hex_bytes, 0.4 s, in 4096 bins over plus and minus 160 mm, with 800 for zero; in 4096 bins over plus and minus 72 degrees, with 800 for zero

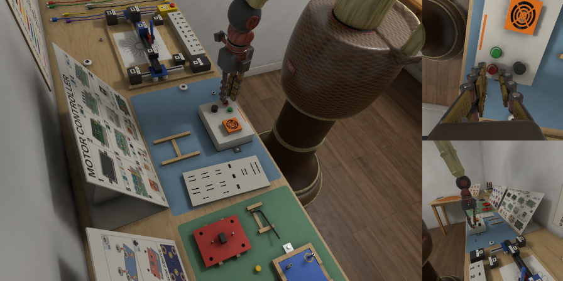R 120 669 664, -1 100 -1, -79 -1 -61, 20. Base. Camera 755, 8 81 58, 99 -10 0

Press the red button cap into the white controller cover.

82E75748D7FC7FE8028B7800800800
